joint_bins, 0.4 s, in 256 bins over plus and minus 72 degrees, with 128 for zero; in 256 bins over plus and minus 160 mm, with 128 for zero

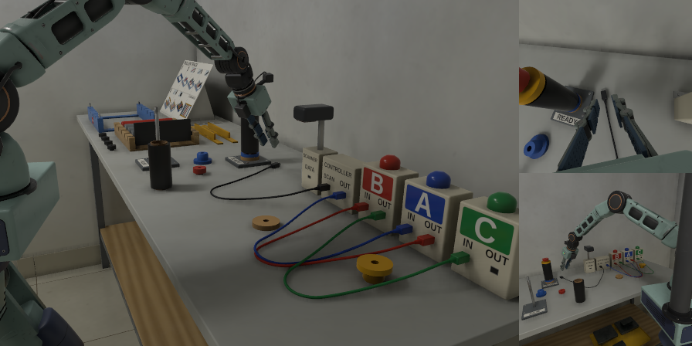R joints -41 52 3 71 -7 23 5, 603 521 950, 42 37 -83, 67 -74 0, 30. Torso joints 374. Base. Camera 330 -764 1244, 18 94 -29, 98 -19 0

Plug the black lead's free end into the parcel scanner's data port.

128 142 130 109 127 133 124 55 128 128 128 128
